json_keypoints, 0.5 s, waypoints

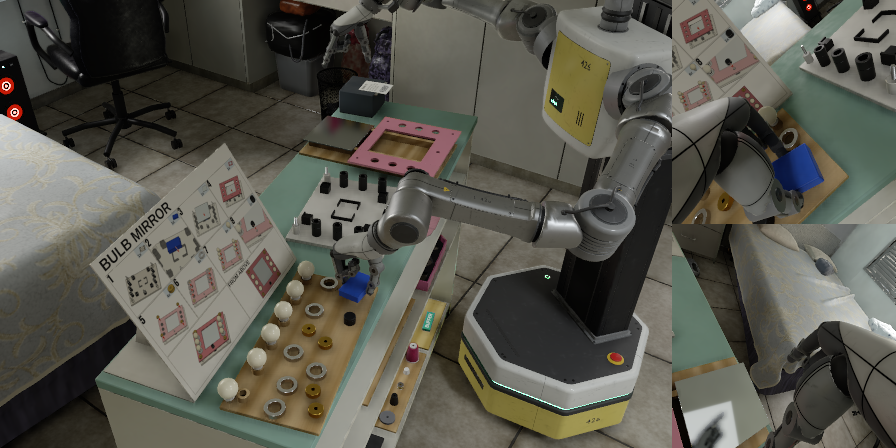R 593 -354 1050, 0 0 -100, 100 -9 0, 73, tips 9 -10 133, 16 112 134, 6 47 80, -11 44 71. L 775 323 871, 0 0 -100, -71 71 0, 27, tips 13 -18 134, 16 -74 135, 7 -48 68, -11 -46 60. Base. Camera 1080 1280 1740, -22 -78 -59, -96 27 -1
{"right": {"points": [592.7, -353.6, 1169.9, 546.5, -349.8, 1049.7, 639.7, -357.8, 1050.1], "thumb": [8.7, -10.1, 133.0], "index": [16.4, 112.0, 134.3], "middle": [6.4, 47.1, 80.3], "ring": [-10.7, 43.6, 71.3]}, "left": {"points": [774.9, 323.4, 990.6, 758.7, 340.0, 870.6, 791.6, 306.9, 870.7], "thumb": [13.3, -18.2, 134.0], "index": [16.2, -73.7, 135.5], "middle": [7.0, -48.4, 67.9], "ring": [-10.8, -46.2, 60.1]}, "base": [0.0, 0.0, 0.000]}

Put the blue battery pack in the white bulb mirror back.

{"right": {"points": [592.1, -354.3, 1169.9, 546.1, -350.5, 1049.7, 639.2, -358.5, 1050.1], "thumb": [8.8, -9.9, 133.1], "index": [16.8, 112.4, 134.8], "middle": [6.3, 46.9, 81.0], "ring": [-10.8, 43.8, 71.5]}, "left": {"points": [740.4, 163.4, 1028.9, 728.1, 173.1, 908.9, 752.9, 154.1, 908.9], "thumb": [14.3, -37.3, 130.9], "index": [18.5, -56.2, 131.1], "middle": [7.0, -48.3, 67.6], "ring": [-10.8, -45.4, 60.8]}, "base": [0.1, 0.1, 0.000]}
